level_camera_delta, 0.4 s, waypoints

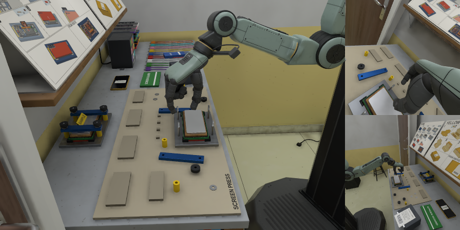R 18 395 730, -3 100 -3, -93 -4 -36, 29, tips 20 22 149, 20 88 150, 8 52 90, -13 49 80. Base. Camera 504, -2 50 87, 100 3 0

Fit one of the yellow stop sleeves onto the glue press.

R484500484500477501489t500509499i501487498m500500498r500499499 B500500500
